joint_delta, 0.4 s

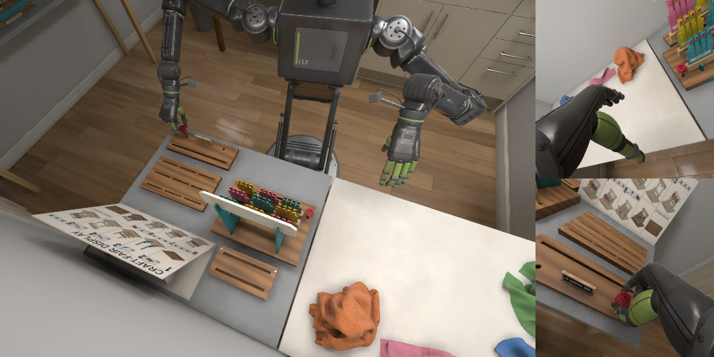R joints 59 114 -93 116 85 -18 17, 303 -501 75, 3 15 -99, 98 -17 1, 11, tips 15 28 124, 16 65 125, 6 44 69, -10 41 61, -21 39 55. L joints 52 56 -31 129 57 -102 50, 434 249 236, 0 0 -100, -100 0 0, 96, tips 15 12 123, 21 -106 124, 4 -106 125, -13 -107 122, -28 -104 102. Torso joints 416. Base. Camera 870 13 876, -45 -13 -88, -21 98 -3

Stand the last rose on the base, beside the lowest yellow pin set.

R500498501501492499509489t501509498i501490497m500500497r500501496l500501497 B500500500
